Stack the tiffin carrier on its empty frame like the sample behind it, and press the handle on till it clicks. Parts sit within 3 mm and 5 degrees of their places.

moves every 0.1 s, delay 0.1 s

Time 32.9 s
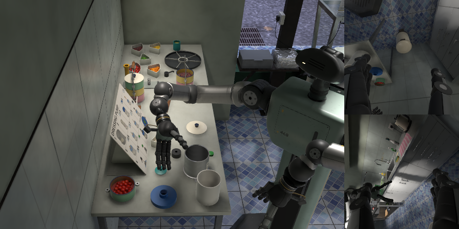C538 R503734483525532409459589520126t500425645i523574647m500574647r477574647e526743602 L586756434461592499480490403126t500576645i523426647m500426646r477426647e679677400

R488515508520515475500 L522499482
R486516509520517475500 L511499491
R485516509520519475500
R485516508520520476500e493473500
R486516508519521476500e492475497
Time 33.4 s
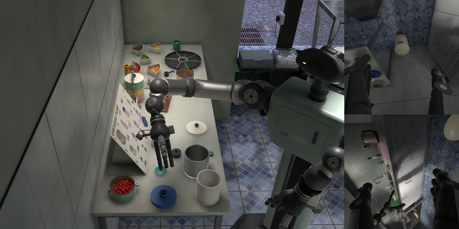C538 R495743487518554418515581557126t500425645i523574647m500574647r477574647e522731602 L592756429461592499480490403126t500576645i523426647m500426646r477426647e686679399

R487516509518523477500e492478495
R487516508518525478500e493481493
R486516508517526480500e492485490
R486517509517527481500e491490486
R487517508516528481500e491494484
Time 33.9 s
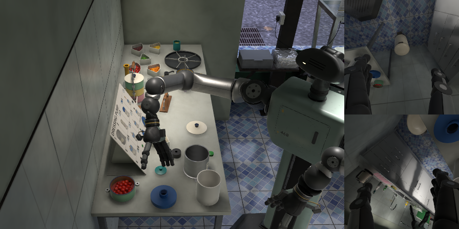C538 R486753492509574433570543557126t500425645i523574647m500574647r477574647e519722599 L592756429461592498480490403126t500576645i523426647m500426646r477426647e686679399

R487516507515529483500e491492484
R487516507514530484500e492491485
R487516507514531486500e492492483
R486517508513533487500e492490483 Le498500500
R486516508512533488500e492489484
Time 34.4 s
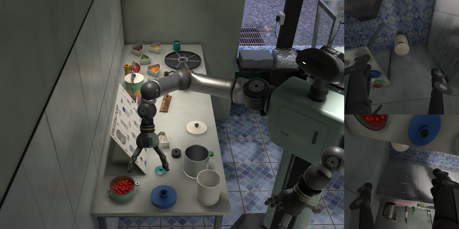C538 R477763496499587452599507512126t500425645i523574647m500574647r477574647e515716591 L592756429461592498480490403126t500576645i523426647m500426646r477426647e686679399

R487516508512533490500e492487483
R487517508512534491500e494486481
R487516507510535493500e494485481 Le499500500
R486517507509535495500e495484480
R486517507509535496500e495483479
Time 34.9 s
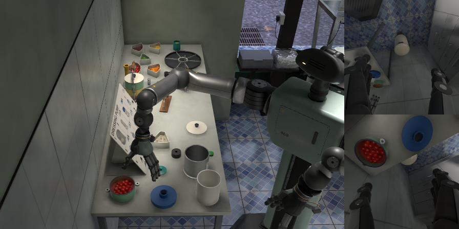C538 R469773500490596474586495449126t500425645i523574647m500574647r477574647e512708582 L592756429461592498480490403126t500576645i523426647m500426646r477426647e686679399

R487517508509536497500e495483475
R487517508508536499500e496483475
R486517508507537501500e497481472
R486517508506536503500e498482470
R486517508506537505500e497492466
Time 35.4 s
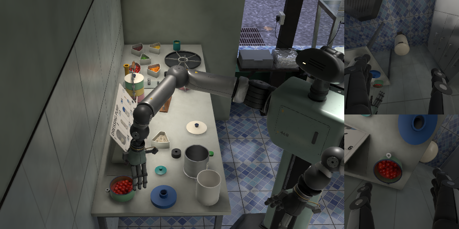C538 R460783505481598497534504406126t500425645i523574647m500574647r477574647e510699569 L592756429461592498480490403126t500576645i523426647m500426646r477426647e686679399

R486517508506537506500e497502465
R487517508505535507500e497509466
R486517508504534509500e498511466
R487516507503533510500e500511468
R491512505502525509500
